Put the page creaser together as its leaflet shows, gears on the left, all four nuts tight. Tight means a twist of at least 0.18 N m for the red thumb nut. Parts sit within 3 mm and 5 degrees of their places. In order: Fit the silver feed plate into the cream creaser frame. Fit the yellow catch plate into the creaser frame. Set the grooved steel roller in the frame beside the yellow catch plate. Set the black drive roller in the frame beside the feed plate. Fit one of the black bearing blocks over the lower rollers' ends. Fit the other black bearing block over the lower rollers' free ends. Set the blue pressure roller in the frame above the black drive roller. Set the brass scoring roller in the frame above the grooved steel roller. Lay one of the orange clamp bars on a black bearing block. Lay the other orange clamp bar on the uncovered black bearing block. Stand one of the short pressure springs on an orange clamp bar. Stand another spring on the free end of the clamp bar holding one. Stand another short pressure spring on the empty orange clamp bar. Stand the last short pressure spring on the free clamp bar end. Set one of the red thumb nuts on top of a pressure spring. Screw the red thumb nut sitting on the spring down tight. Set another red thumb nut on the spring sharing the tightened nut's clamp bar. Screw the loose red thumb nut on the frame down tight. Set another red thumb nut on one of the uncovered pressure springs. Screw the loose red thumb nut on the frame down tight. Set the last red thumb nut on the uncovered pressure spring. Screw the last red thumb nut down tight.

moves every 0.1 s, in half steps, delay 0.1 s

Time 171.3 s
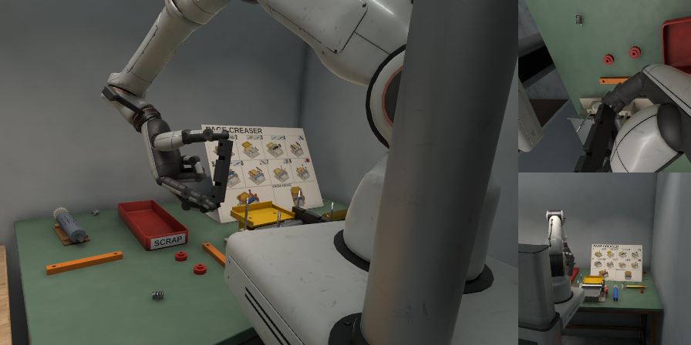C512 R481538419597504475492598484127t520492677i533641679m509639678r485561579l469560572e490449388

R519502489476474499500
R519502489476474499500t503544502i500482503
R517500491476476499500
R519502489474476498500
R521504489471476498500t501522496i500493498m500490499
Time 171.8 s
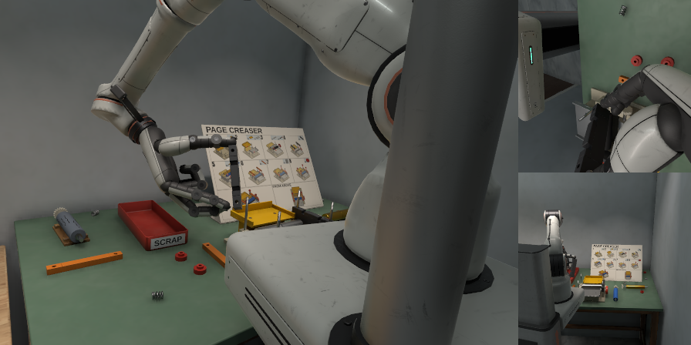C512 R486538418600500500500592460083t522520680i533624683m508625678r485561579l469560572e488448385

R520502490471476498500t499482498i502502496m501497500r500496514l502496512
R515500494481484498500t498473498i501508495m501504500
R507500498493494499500t499468499i501513496m500512500
R503500500t500480499i500512498m500513500r500500503l500500503
Rt500489500m500509500
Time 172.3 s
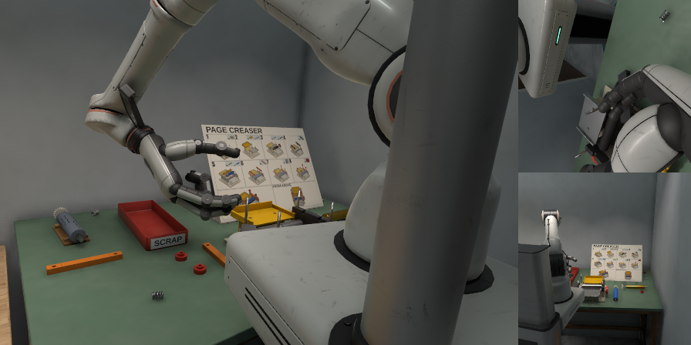C512 R490539417598500517510582443091t521512677i534625679m509623678r485557593l470556584e487448383

R503498500500500500500
hold
hold
Rt500499500i499502501m500496499
Rt500495500i495507501m498470491
Rt500489500i491512500m498444468
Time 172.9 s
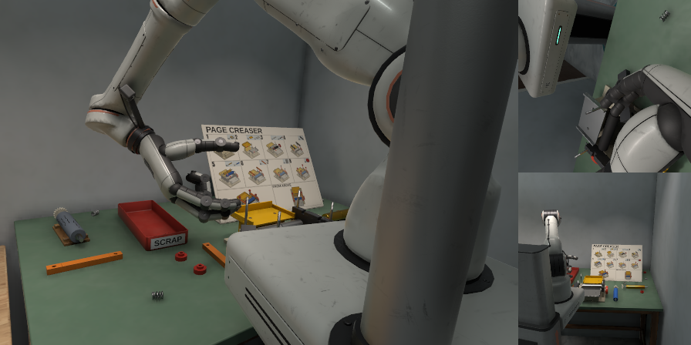C512 R490539417598500517510582443110t521500677i533634678m509629677r486557593l470556585e487448383

Rt500486499i491513498m500443443
Ri493508497m502464441
hold
Rm501496486
Rt500499500m500499496
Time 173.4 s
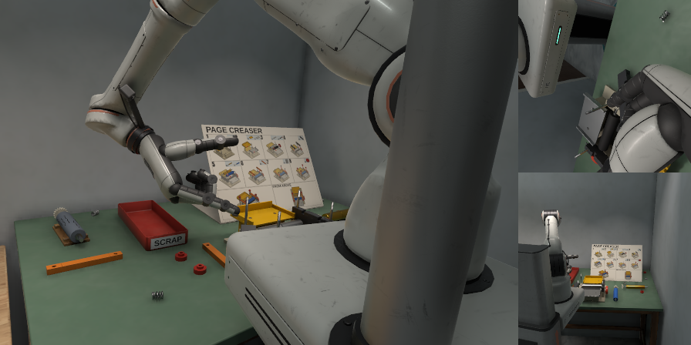C512 R490539417598500517510582443096t521485675i522643678m509563608r486557593l470556585e487448383

Ri500506498
hold
hold
hold
R502498497497496500500t500506502i499498501
R502498497494494501500t500512502i499492501
